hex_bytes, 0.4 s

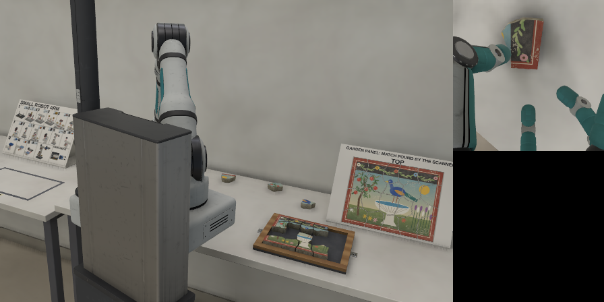R -206 675 1439, 1 100 0, 98 -1 -18, 68, tips 0 -42 147, 112 -36 129, 24 34 146, -25 34 146, -111 -36 131. Base. Camera 746, 2 33 94, 100 -5 0

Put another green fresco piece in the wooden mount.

81D6DC8048047F874992C800800800800800800800800800800800800800800800800800800
